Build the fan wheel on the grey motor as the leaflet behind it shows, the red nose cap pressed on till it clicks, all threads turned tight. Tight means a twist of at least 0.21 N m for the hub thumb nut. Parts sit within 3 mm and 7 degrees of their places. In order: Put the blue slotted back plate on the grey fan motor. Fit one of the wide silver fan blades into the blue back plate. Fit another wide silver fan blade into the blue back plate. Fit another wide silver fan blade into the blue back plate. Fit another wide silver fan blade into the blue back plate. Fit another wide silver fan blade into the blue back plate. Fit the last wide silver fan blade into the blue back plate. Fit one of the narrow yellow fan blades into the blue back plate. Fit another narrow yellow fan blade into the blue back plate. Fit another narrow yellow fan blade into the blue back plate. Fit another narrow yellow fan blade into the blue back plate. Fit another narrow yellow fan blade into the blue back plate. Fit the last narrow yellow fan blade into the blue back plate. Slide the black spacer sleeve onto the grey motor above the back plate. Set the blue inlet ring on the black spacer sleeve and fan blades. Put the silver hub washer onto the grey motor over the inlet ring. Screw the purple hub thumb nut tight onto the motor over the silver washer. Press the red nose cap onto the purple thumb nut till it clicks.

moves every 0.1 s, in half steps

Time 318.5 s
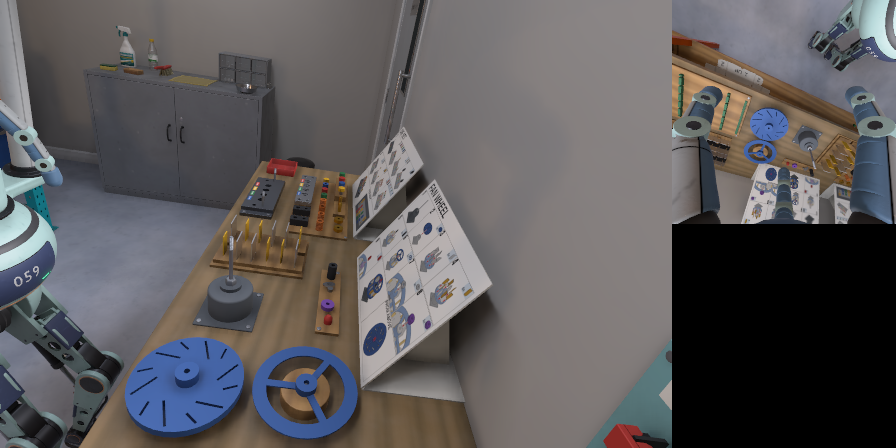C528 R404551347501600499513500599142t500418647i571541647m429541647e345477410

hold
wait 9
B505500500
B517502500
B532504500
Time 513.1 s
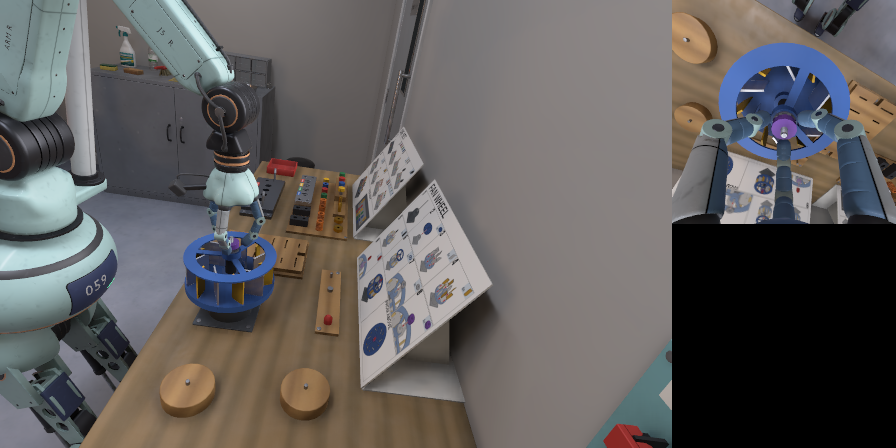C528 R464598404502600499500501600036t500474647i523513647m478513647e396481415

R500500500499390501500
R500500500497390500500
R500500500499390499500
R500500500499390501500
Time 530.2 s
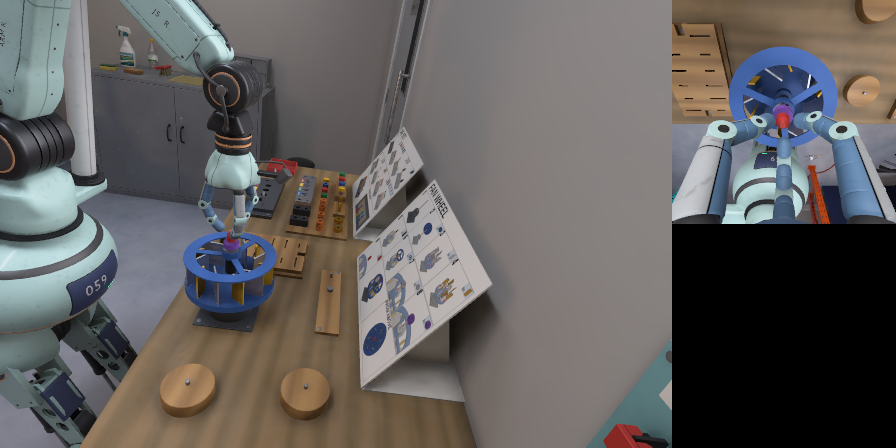C528 R464589404501600500447500415026t500480646i518511647m481511646e392479415

R499498501
hold
hold
Rt500510500i491495500m505497500
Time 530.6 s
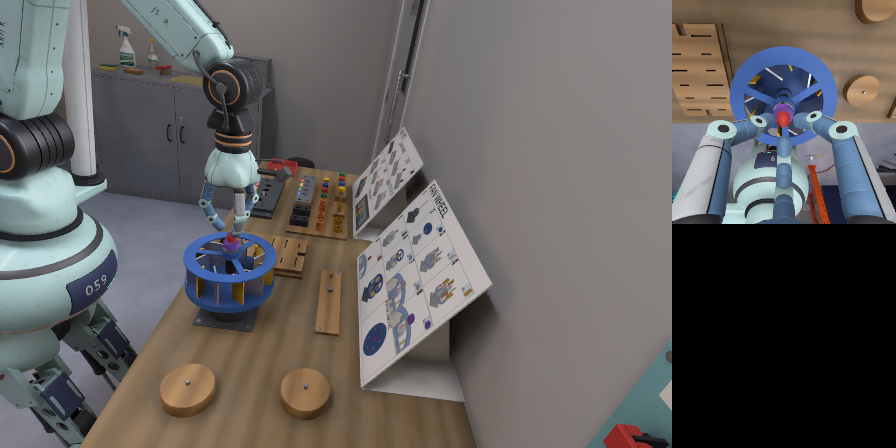C528 R464589404501600500447500415025t500480646i518511647m482510647e391479415

R500502500
Rt500505500i495497500m505497500
Rt500503500i496497499m505497499
Rt500501500i498499499m502499499
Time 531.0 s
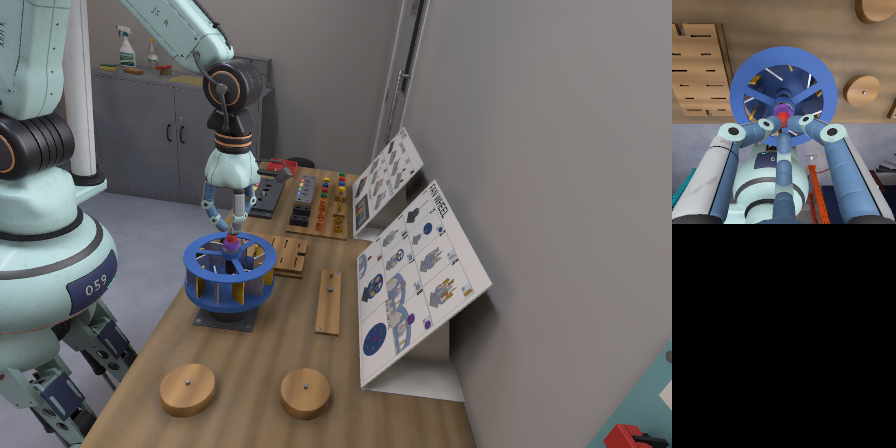C528 R464589404501600500447500415010t500488646i511506647m487507647e392479415

Rt500507497i491495495m508495495
R500502500t500501500i499499500m503498500
R500506500t500506497i493496496m508495496
R500510500t500510494i487492491m513492492
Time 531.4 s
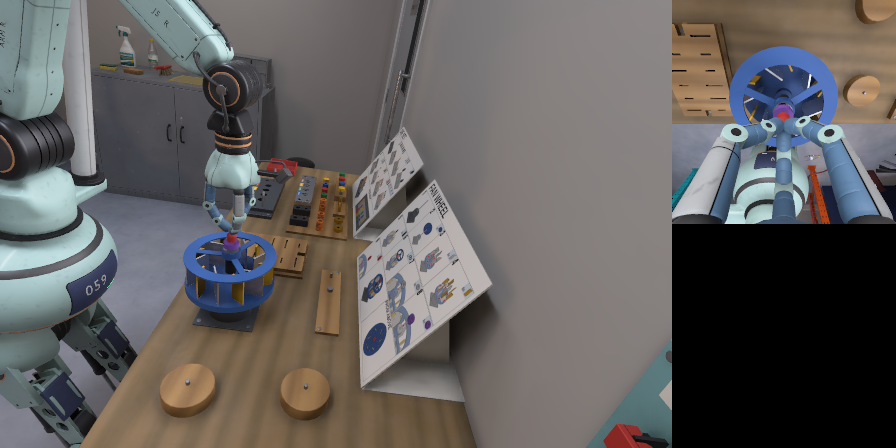C528 R464590404501600500447500415001t500491646i507504645m492504645e392479415

R500512500t500498501i502501501m498501501
R500512500t500500501i499500500m501500500
R501518501t500502500i497498499m504499499
R501520501t500503499m505497498
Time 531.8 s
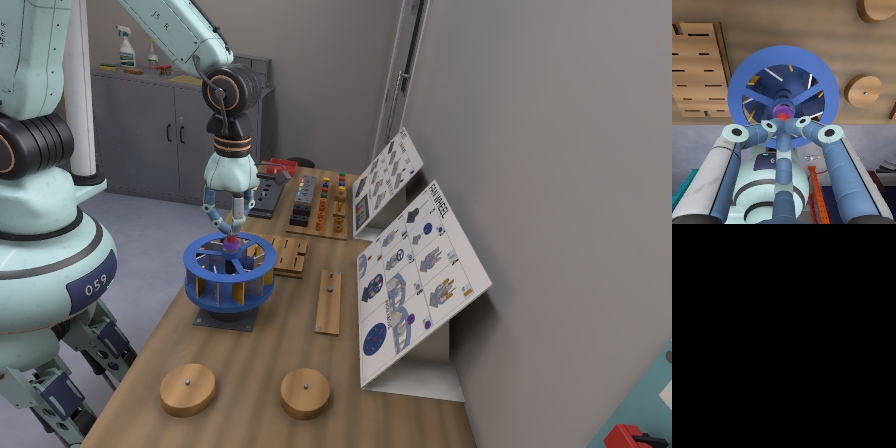C528 R464591404501600500447500415001t500492645i507505645m492505645e393479415

R500526500m505497498
R503528500
R503530500
hold
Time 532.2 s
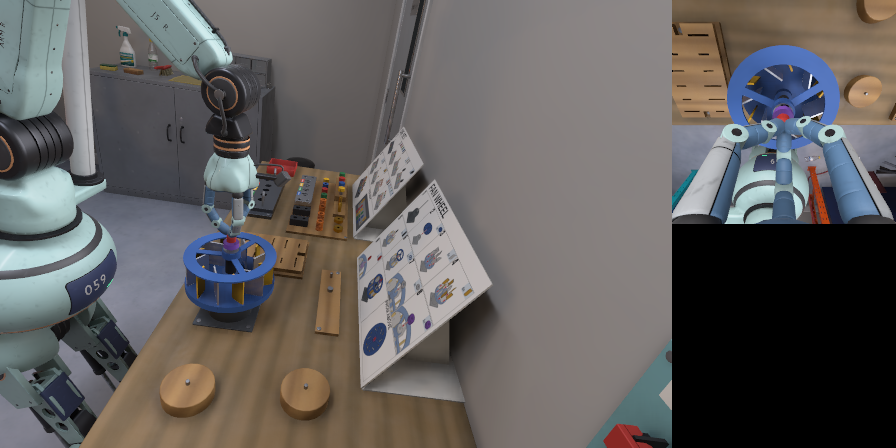C528 R464591404502600500447501415001t500492645i507505645m492505645e393480415

hold
R503516500t500499500i498498499m502499499
R503502500t500488502i509505502m492505502
R503492500t500475502i521512502m480512502
R501478501t500472502i525514502m476514502
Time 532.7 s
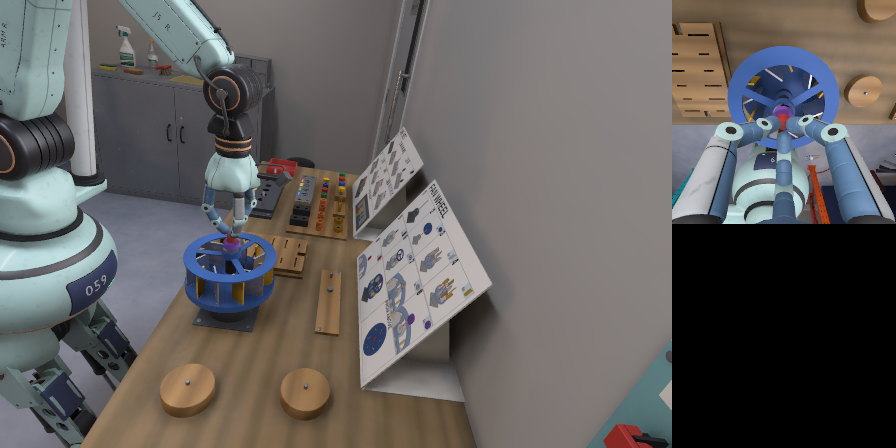C528 R464590404501600500447500415018t500482646i513508646m486508646e392480415

R500456500
R497438500
R486424503
R472418505
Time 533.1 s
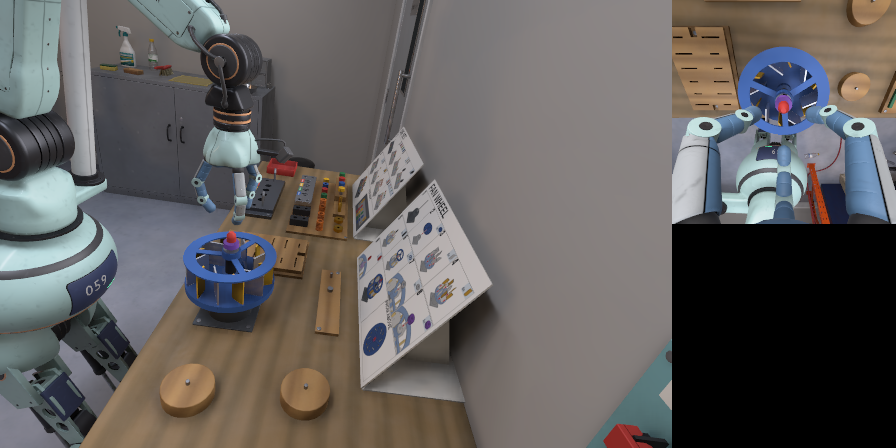C528 R463578404501600500447500415058t500463647i532518647m468519647e385477417

R452430507
R442446509
R445462509
R455472507
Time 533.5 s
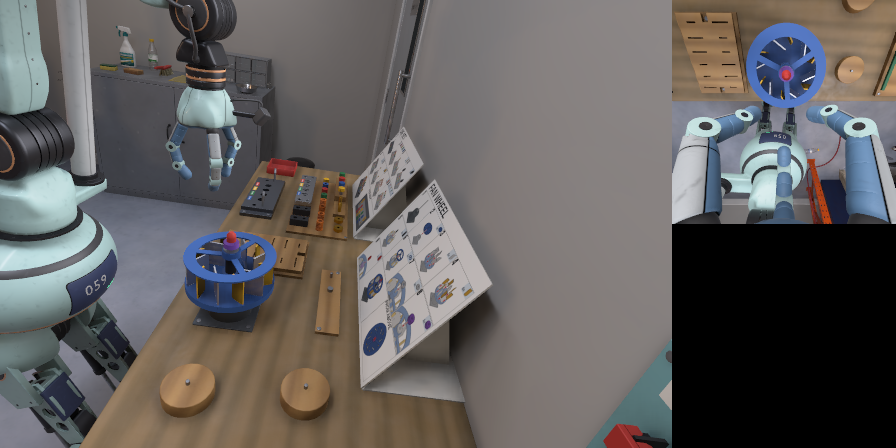C528 R451565406502600500447501415059t500462647i532519647m467519647e369475419

R472482505
R483490502
hold
hold
